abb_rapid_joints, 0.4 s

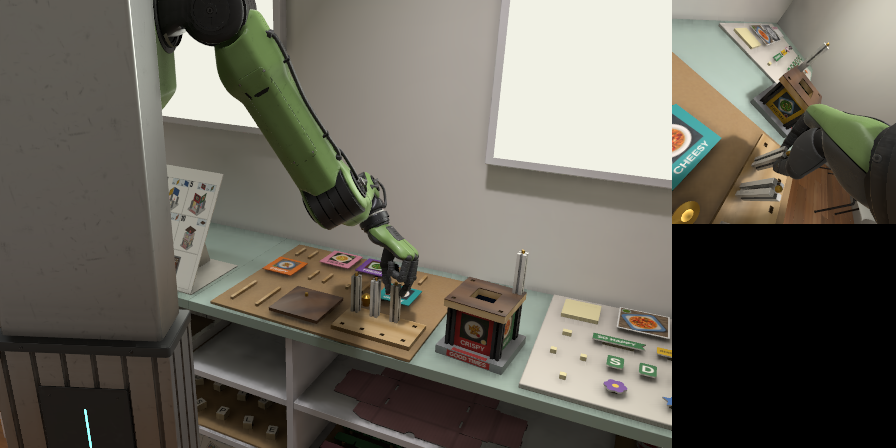R joints -2 31 80 -103 105, 293 -468 96, -19 9 -98, -43 -90 0, 5, tips 15 33 125, 15 62 125, 6 44 70, -10 40 61. Torso joints 854. Base. Camera -890 -394 685, 94 4 -35, 5 -100 1
MoveAbsJ [-1.8,30.9,80.0,-102.8,105.3], vmax, fine, tool0;
g_MoveTo 4.8;
Set_thumb [15.1,32.8,124.9];
Set_index [15.3,61.8,125.5];
Set_middle [6.3,43.5,69.5];
Set_ring [-9.8,40.2,61.4];
Set_torso [854.3];
Set_base [0.0,0.0,0.0];

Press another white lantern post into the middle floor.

MoveAbsJ [0.4,33.3,82.4,-108.0,102.8], vmax, fine, tool0;
g_MoveTo 0.0;
Set_thumb [15.4,38.4,123.5];
Set_index [15.7,56.1,124.3];
Set_middle [6.3,43.4,68.4];
Set_ring [-9.9,40.7,60.8];
